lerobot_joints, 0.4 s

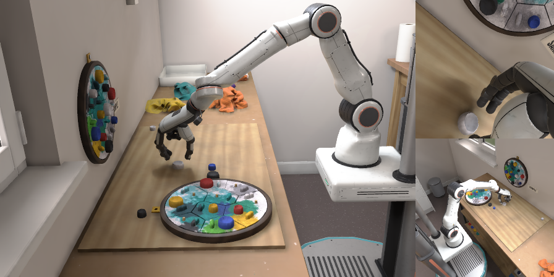R joints -10 21 102 -55 38 43, 706 35 62, -3 -21 -98, 98 -20 1, 51, tips 21 30 177, 34 103 178, 9 102 178, -14 57 94, -30 56 85. Torso joints 406. Base. Camera 522 1427 679, 5 -93 -37, -100 -4 -4
{"j1.pos": -10.3, "j2.pos": 20.7, "j3.pos": 102.4, "j4.pos": -55.4, "j5.pos": 37.6, "j6.pos": 42.5, "grip.pos": 38, "thumb_x.pos": 21.4, "thumb_y.pos": 29.8, "thumb_z.pos": 176.8, "index_x.pos": 33.8, "index_y.pos": 102.5, "index_z.pos": 177.9, "middle_x.pos": 8.9, "middle_y.pos": 102.3, "middle_z.pos": 177.6, "ring_x.pos": -14.0, "ring_y.pos": 57.2, "ring_z.pos": 93.6, "little_x.pos": -30.3, "little_y.pos": 55.6, "little_z.pos": 84.8, "t1.pos": 405.6, "forward.pos": 0.0, "left.pos": 0.0, "turn_left.pos": 0.0}

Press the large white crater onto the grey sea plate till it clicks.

{"j1.pos": -6.6, "j2.pos": 18.2, "j3.pos": 106.6, "j4.pos": -46.5, "j5.pos": 27.5, "j6.pos": 49.4, "grip.pos": 38, "thumb_x.pos": 21.2, "thumb_y.pos": 30.1, "thumb_z.pos": 176.8, "index_x.pos": 33.8, "index_y.pos": 102.4, "index_z.pos": 177.9, "middle_x.pos": 8.7, "middle_y.pos": 102.5, "middle_z.pos": 177.6, "ring_x.pos": -14.0, "ring_y.pos": 57.2, "ring_z.pos": 93.7, "little_x.pos": -29.7, "little_y.pos": 55.8, "little_z.pos": 84.6, "t1.pos": 405.6, "forward.pos": 0.0, "left.pos": 0.2, "turn_left.pos": 0.0}
